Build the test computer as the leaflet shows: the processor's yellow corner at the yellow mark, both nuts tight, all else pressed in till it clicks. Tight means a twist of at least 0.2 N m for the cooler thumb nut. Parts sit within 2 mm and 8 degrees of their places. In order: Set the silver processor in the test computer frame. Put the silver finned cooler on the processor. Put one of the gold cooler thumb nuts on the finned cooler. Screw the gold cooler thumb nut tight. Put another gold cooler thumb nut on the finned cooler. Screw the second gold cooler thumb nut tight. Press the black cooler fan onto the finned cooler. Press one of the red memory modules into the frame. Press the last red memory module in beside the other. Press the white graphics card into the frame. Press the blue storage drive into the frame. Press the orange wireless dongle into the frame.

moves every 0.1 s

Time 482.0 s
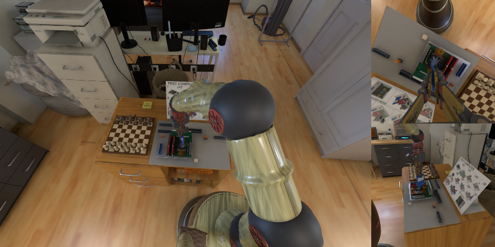C557 R491692357502600500408502461006e524551288

R439500485500527502500
R441504485500523501500
R447509487500519501500
R455515489500516501500
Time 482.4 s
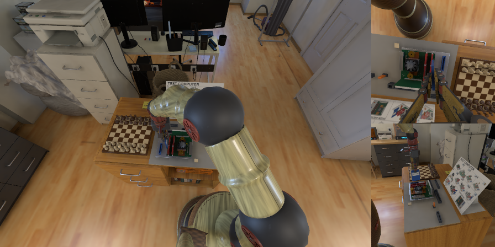C557 R467694352502600500400502494006e512554288

R469520493500512502500
R482522496500508502500
R494519498500504501500
R499513498500502501500
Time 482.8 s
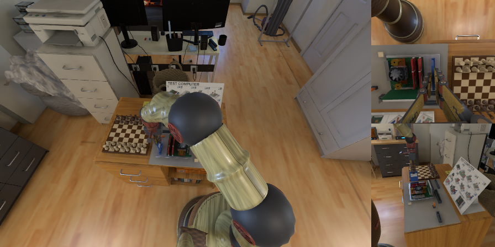C557 R458703350501600499400501506006e506560291

R500505499
hold
hold
hold
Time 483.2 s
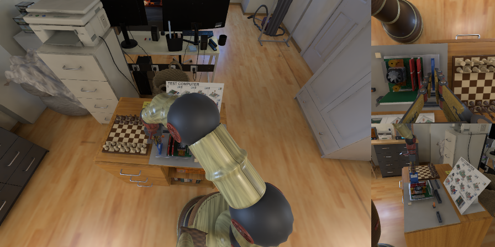C557 R458705350500600499400500507006e505561292

R501500498
R500501498
R500501498
R500501499
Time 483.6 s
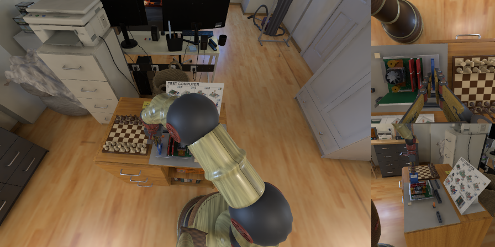C557 R458706350500600499400500507006e505562292

R501502499
R501504499
R501504499
R501504498
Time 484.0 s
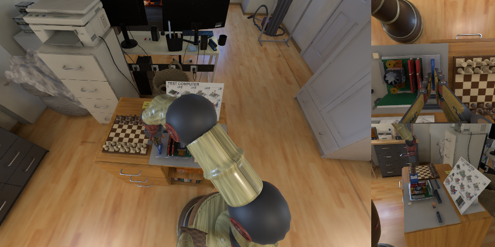C557 R458708350500600499400500507006e504563293

R501504499
R501504499
R501504499
R500504499
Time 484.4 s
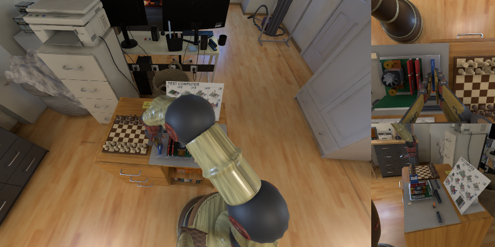C557 R458710350500600499400500507006e503564293

R501504499
R501506498
R501509498
R501511498
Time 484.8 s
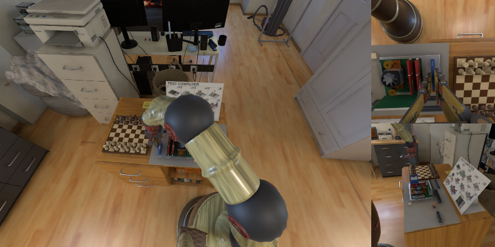C557 R457711351500600499400500507006e502565295

hold
hold
R501506498
R501501498
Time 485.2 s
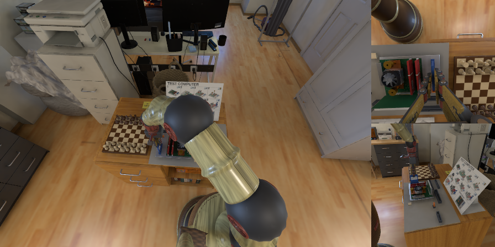C557 R457711351500600499400500507006e502565295

R501499498
R501498498
hold
hold
R501498498501500500518
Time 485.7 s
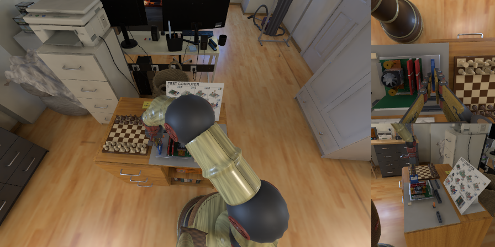C557 R458710350500600499400500507006e503564293

hold
hold
hold
hold
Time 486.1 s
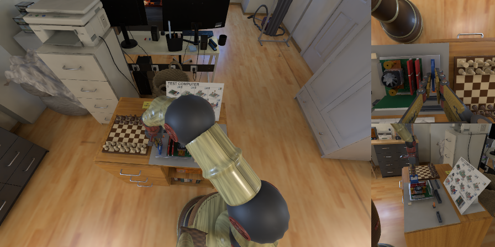C557 R458710350500600500400500507013e503564293

hold
hold
hold
R500493499
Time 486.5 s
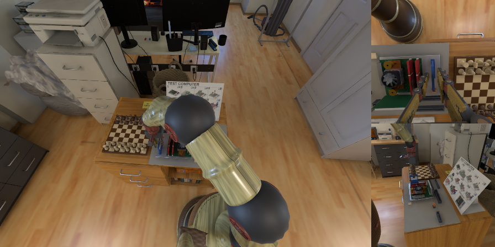C557 R458710350500600500400500507024e503564293

R500486499
R501479499
R502477499
R508479501500502500500
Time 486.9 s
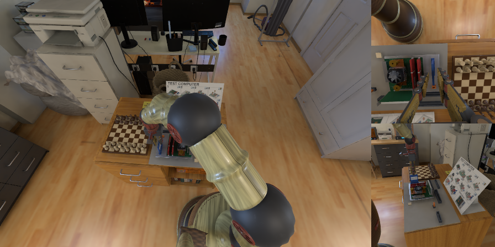C557 R458703350500600500400500507024e505560291

R518484504500506500500
R533490509500511500500
R548495513499516500500
R558498516499522500500
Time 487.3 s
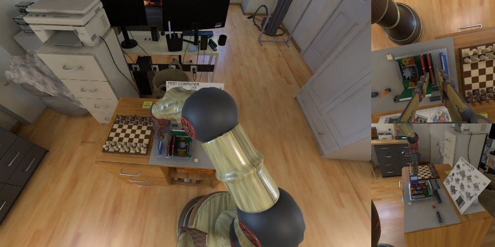C557 R473700354500600500403500524024e513557291

R563500517500528500500
R564502518501534499500
R565504518500539499500
R564505518500543499500
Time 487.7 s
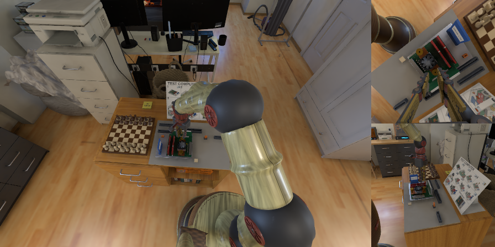C557 R498701361499600499426500568024e524555294

R565507518500545499500
R564510517501543499500
R564513517501539499500
R558518516500533498500
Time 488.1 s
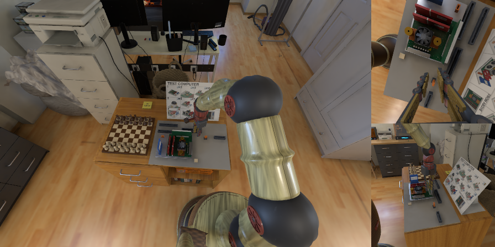C557 R524706368499600500476500597024e535557299

R550523514500528498500
R538528510501522499500
R524528506501516499500
R512525502501510499500
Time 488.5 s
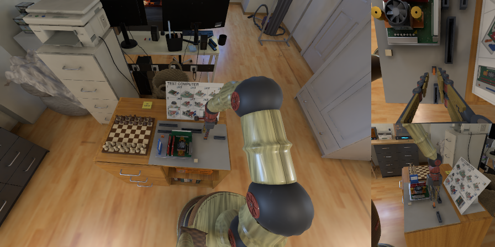C557 R537718372500600499504501600024e542564307

R505518501501505499500
R502510499
R501503499
hold
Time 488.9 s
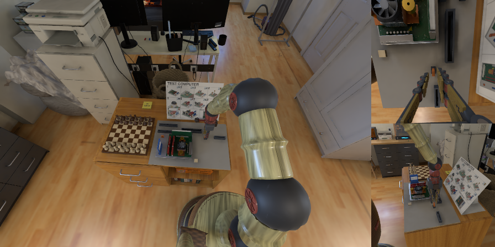C557 R538722372500600500507500600024e543567310

hold
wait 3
R500498500
hold
hold
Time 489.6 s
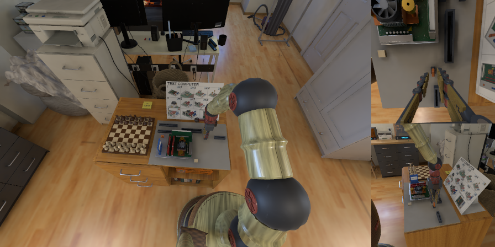C557 R538722372500600500507500600024e543568310

hold
R500501499
R499504500
R500508500
R500509500
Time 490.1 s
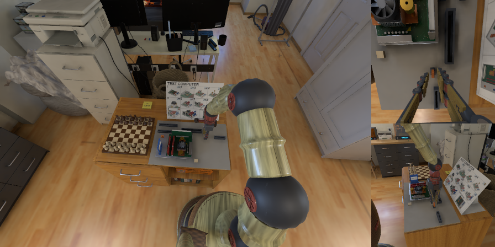C557 R537724373500600500507500600024e542569312

R501509499
R501508499
R501506498
R501504498500500500476
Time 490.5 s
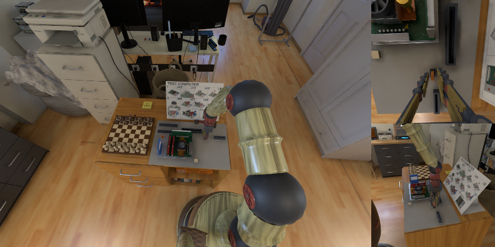C557 R537728373500600500507500600024e542572313

hold
hold
hold
R500498499
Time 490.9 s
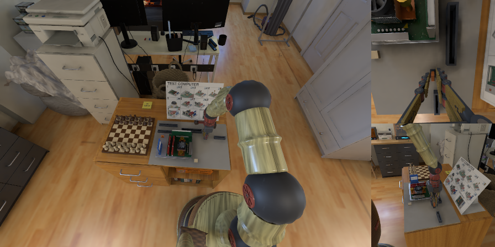C557 R538729372500600500507500600013e542572314

hold
hold
hold
R501497499
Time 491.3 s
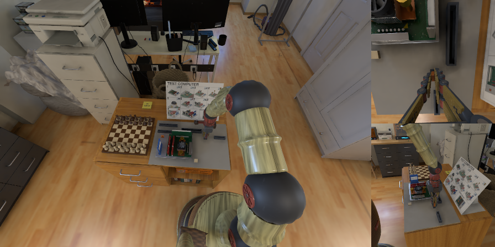C557 R537729372501600500507500600008e542572314

R501491499
R500481499
R499467499
R495456499
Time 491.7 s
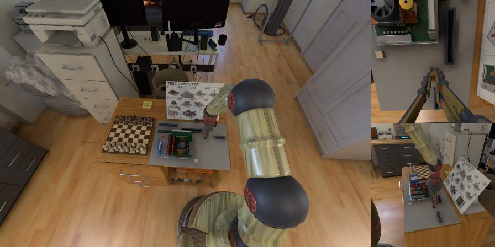C557 R537722372500600500507500600008e542568310

R486450500
R475450500
R460458500
R448467500
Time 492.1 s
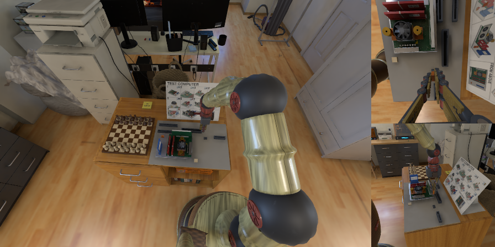C557 R527704373501600501507499600008e538558301

R440478500
R437485501
R436493500
R435498500
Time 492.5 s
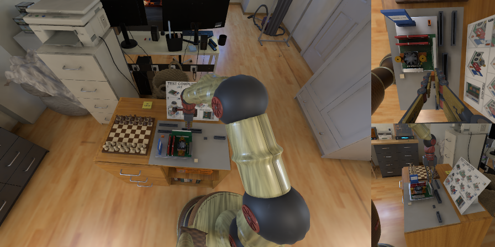C557 R503697374501600500507500600008e527557300

R435501500
R435506499
R437512500
R440519500
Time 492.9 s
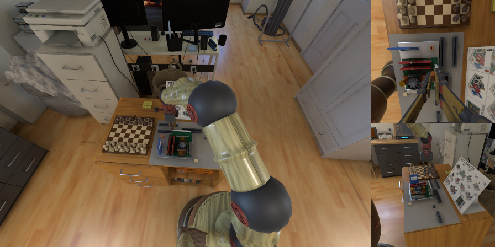C557 R477700375502600500507500600008e514564303

R451528499
R463533499
R478533500
R489529500
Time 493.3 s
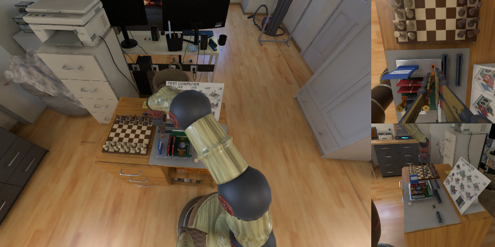C557 R461713375501600499507501600008e504575307

R497522499
R500515499
R501506499
hold
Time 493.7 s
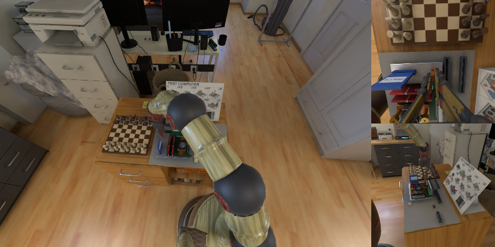C557 R460720375501600500507500600008e502579309

R501498499
hold
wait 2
R500499499
R500500499
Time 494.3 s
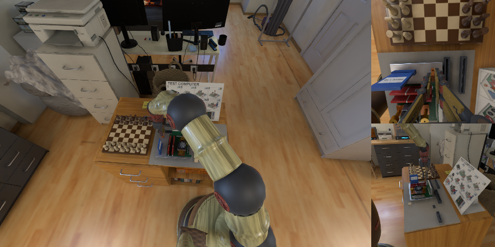C557 R460720375501600500507500600008e502579309

R500501499
R501502499
R501502499
R501503499
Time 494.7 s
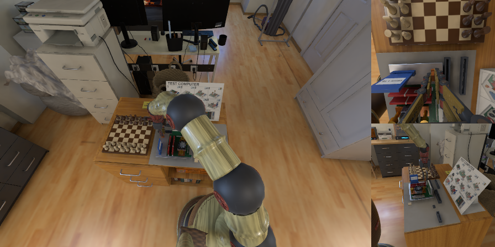C557 R460722375501600500507500600008e501580310

R500503499
R500506499
R500507499
R500508499501500501500
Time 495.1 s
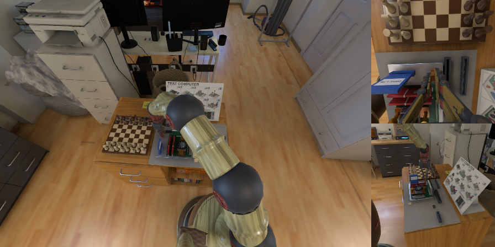C557 R459723376501600500507500600008e500581311

R500508499
R500509499
R500506499
hold
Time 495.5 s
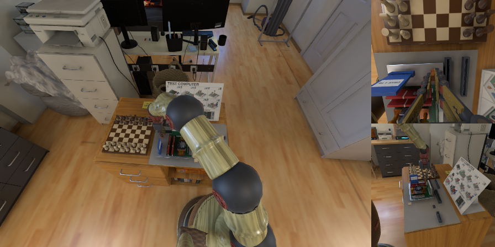C557 R459724376501600500507500600008e500582312

hold
R500503499
R500501499
R500499499
R500497499
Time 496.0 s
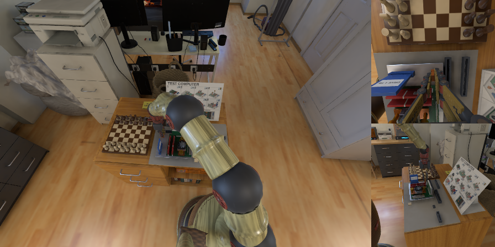C557 R459724375501600500507500600008e500582311

hold
hold
R500497499500500501514
hold
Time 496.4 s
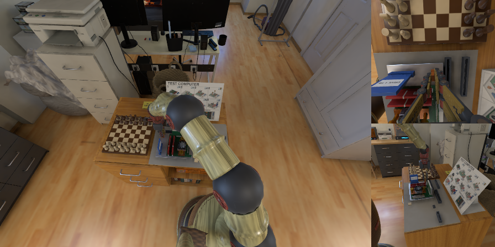C557 R460724375501600500507500600008e501581310

hold
hold
hold
hold
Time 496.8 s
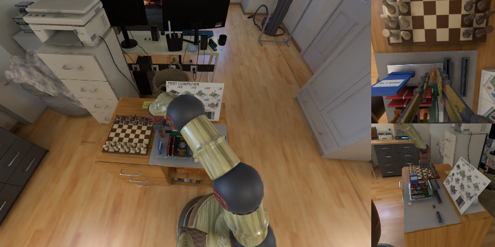C557 R460724375500600500507500600022e501581310

hold
hold
R501494499
R501487499
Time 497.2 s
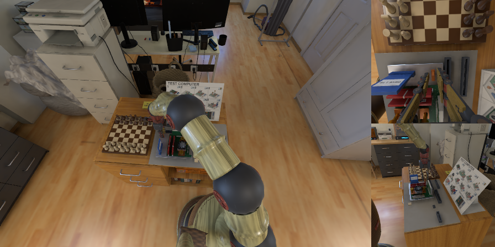C557 R460723375500600500507500600022e501581310

R502478499
R506471499
R516465500500500500540
R529461500500500500540
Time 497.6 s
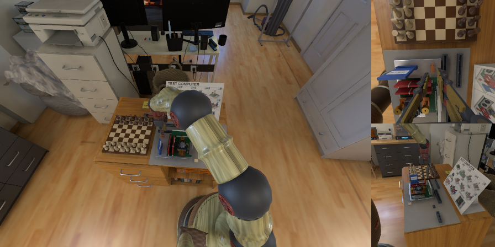C557 R464711375500600500507500600022e505574307

R539461500500500500540
R541464500500500500540
R537470500500500499540
R531475501499500499540
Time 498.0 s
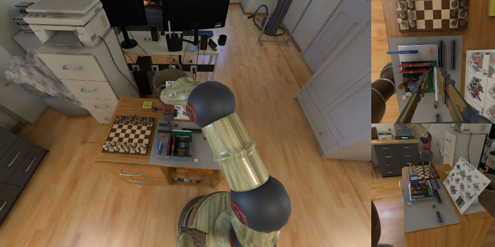C557 R478698376499600501507499600033e515563302

R523481500499500499540
R516487500500500499540
R509492499500500499534
hold
